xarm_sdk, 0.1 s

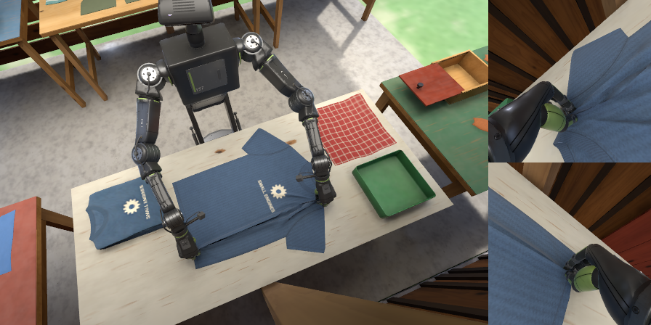R 686 -304 17, 1 2 -100, 100 -2 1, 0, tips 16 50 120, 23 58 127, 3 51 125, -12 47 122, -28 49 109. L 689 297 16, 0 1 -100, -100 0 0, 0, tips 15 -35 125, 21 -51 126, 8 -51 126, -12 -47 122, -28 -49 110. Base. Camera 886 -106 1138, -42 12 -90, 36 93 -4
right.set_servo_cartesian([685.7, -304.5, 16.6, 179.7, -0.9, 88.9])
right.set_gripper_position(0)
right.move_thumb(15.5, 50.0, 119.9)
right.move_index(23.2, 58.0, 126.5)
right.move_middle(2.7, 51.4, 124.5)
right.move_ring(-12.4, 47.1, 121.9)
right.move_little(-27.8, 49.1, 109.3)
left.set_servo_cartesian([689.2, 297.0, 16.2, -179.7, 0.5, -90.1])
left.set_gripper_position(3)
left.move_thumb(15.0, -35.4, 124.9)
left.move_index(21.1, -51.0, 125.8)
left.move_middle(8.1, -50.6, 125.9)
left.move_ring(-12.5, -46.9, 122.2)
left.move_little(-28.0, -49.1, 109.5)
base.move(0.0, 0.0, 0.0)

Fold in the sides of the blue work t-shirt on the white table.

right.set_servo_cartesian([685.3, -305.2, 14.7, 179.8, -0.6, 88.9])
right.move_thumb(19.7, 73.8, 105.6)
right.move_index(19.6, 33.4, 115.2)
right.move_middle(4.5, 42.2, 119.8)
right.move_ring(-12.4, 47.0, 121.9)
right.move_little(-27.7, 49.0, 109.3)
left.set_servo_cartesian([688.6, 297.5, 13.8, -180.0, 0.6, -90.1])
left.set_gripper_position(0)
left.move_thumb(20.2, -76.4, 103.2)
left.move_index(18.7, -29.5, 114.8)
left.move_middle(4.8, -37.8, 118.7)
left.move_ring(-12.4, -47.1, 122.0)
left.move_little(-27.9, -49.9, 109.5)
